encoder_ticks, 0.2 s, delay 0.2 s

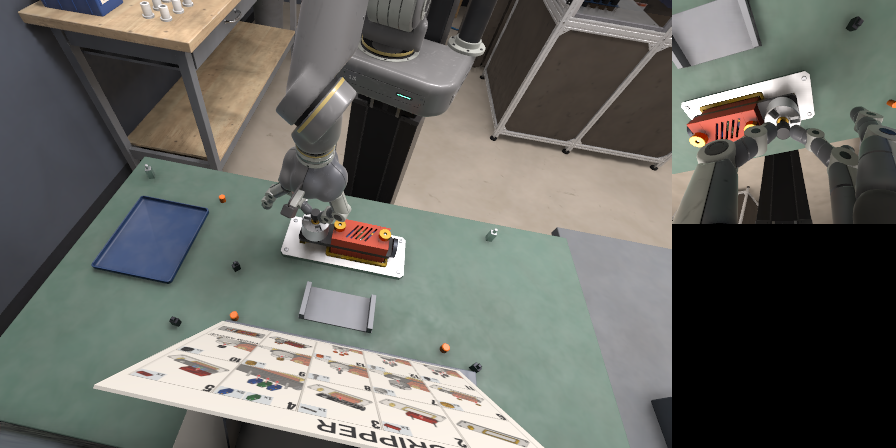R joints -4 27 4 124 -16 43 90, 453 40 124, -14 -4 -99, 2 -100 4, 15, tips 0 -21 175, 30 95 176, 0 17 176, -30 94 177. Torso joints 863. Base. Camera 817 231 641, -56 -22 -80, -47 88 9
2006,2356,2089,3464,1861,2532,3067,15,0,-21,175,30,95,176,0,17,176,-30,94,177,863,0,0,2048

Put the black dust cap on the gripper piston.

2004,2371,2087,3464,1864,2513,3074,0,0,-10,171,30,95,176,0,-1,169,-30,95,176,863,0,0,2048
